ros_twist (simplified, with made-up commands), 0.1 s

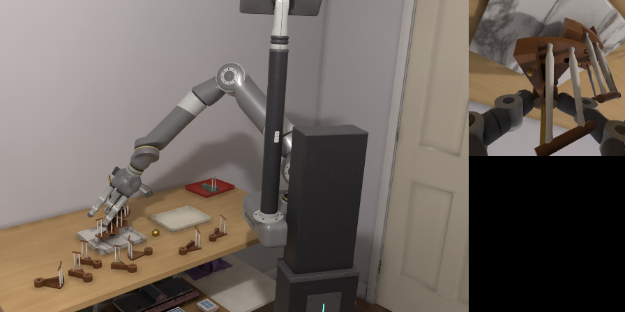R 433 597 132, 24 45 -86, -88 48 1, 21, tips 0 -25 175, 30 96 176, 0 19 177, -30 103 174. Base. Camera -1366 643 873, 92 -26 -29, -26 -96 4

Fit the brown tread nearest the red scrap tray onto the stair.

twist: {linear: {x: 0.000, y: 0.000, z: 0.000}, angular: {x: 0.00, y: 0.00, z: 0.00}}
gripper: {position: 0.006}
thumb: {thumb_x: 0.000, thumb_y: 0.000, thumb_z: 0.000}
index: {index_x: 0.000, index_y: 0.000, index_z: 0.000}
middle: {middle_x: 0.000, middle_y: 0.000, middle_z: 0.000}
ring: {ring_x: 0.000, ring_y: 0.000, ring_z: 0.000}
cmd_vel: {linear: {x: 0.000, y: 0.000}, angular: {z: 0.00}}
